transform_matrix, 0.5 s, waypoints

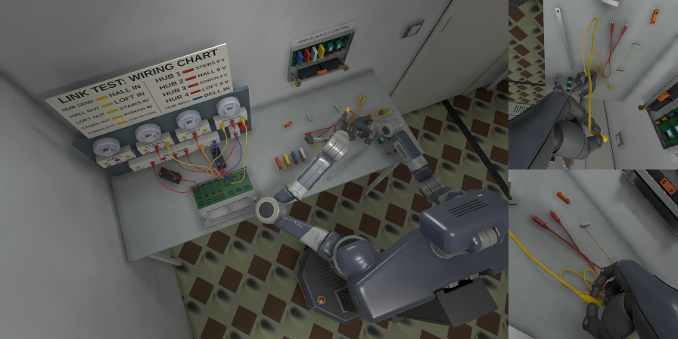R 615 -194 55, 1 0 -100, 93 36 1, 0, tips 18 35 106, 21 55 108, 6 44 65, -10 41 58, -22 41 53. L 572 -24 394, 78 -62 -1, 17 19 97, 0, tips 14 -38 125, 17 -54 126, 6 -44 67, -10 -42 60, -22 -40 54. Base. Camera 90 488 1474, 34 -10 -93, -34 -94 -3
right matrix: -0.356 0.934 0.009 0.615 0.935 0.356 -0.002 -0.194 -0.005 0.008 -1.000 0.055; gripper: 0.000; thumb: 0.018 0.035 0.106; index: 0.021 0.055 0.108; middle: 0.006 0.044 0.065; ring: -0.010 0.041 0.058; little: -0.022 0.041 0.053
left matrix: 0.600 0.171 0.781 0.572 0.757 0.194 -0.624 -0.024 -0.258 0.966 -0.013 0.394; gripper: 0.000; thumb: 0.014 -0.038 0.125; index: 0.017 -0.054 0.126; middle: 0.006 -0.044 0.067; ring: -0.010 -0.042 0.060; little: -0.022 -0.040 0.054
base: 0.000 0.000 0.000

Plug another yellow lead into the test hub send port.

right matrix: -0.357 0.934 0.007 0.619 0.934 0.357 -0.001 -0.185 -0.004 0.006 -1.000 0.175; thumb: 0.019 0.048 0.099; index: 0.021 0.042 0.100; middle: 0.006 0.044 0.063; little: -0.022 0.041 0.051
left matrix: 0.599 0.171 0.782 0.576 0.757 0.194 -0.623 0.017 -0.259 0.966 -0.013 0.334; thumb: 0.016 -0.045 0.123; index: 0.017 -0.047 0.124; ring: -0.010 -0.042 0.058; little: -0.021 -0.040 0.053
base: 0.000 0.000 -0.001
